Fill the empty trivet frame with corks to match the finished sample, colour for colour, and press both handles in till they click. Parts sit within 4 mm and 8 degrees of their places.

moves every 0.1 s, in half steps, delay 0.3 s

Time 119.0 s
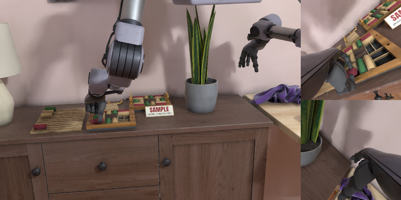C517 R614575621499600500471500596096t515488623i526605624m505606625r484606622l460602603e657531525 L451613563488599499527502404008t515471608i522440610m505456566r488459558l473462553e492537471

L497508500499500507500
L497506500
L497504500500500503500
hold
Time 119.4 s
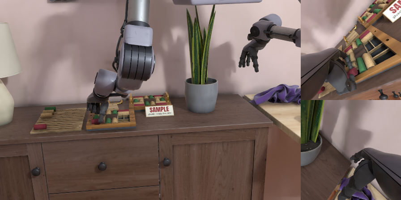C517 R614575621499600500471500596096t515488623i526605624m505606625r484606622l460602603e657531525 L450613563480598498526504404008t516471608i522440610m505456565r488458558l473461552e495538471

hold
L500500500
hold
Lt500498499i500502499
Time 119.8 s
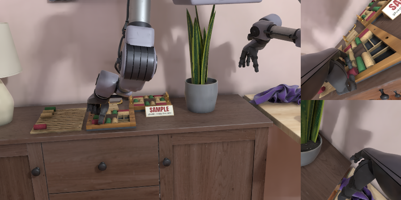C517 R614575621499600500471500596096t515488623i526605624m505606625r484606622l460602603e657531525 L450614563478597498526504404008t516471608i522440610m505455564r488458557l472461552e496538472

Lt500501500i500499500
hold
Lt500501500
Lt500502500i500497500m500500502r500501501l500500501
Lt500505500i501493500m500501505r500501505l500501504
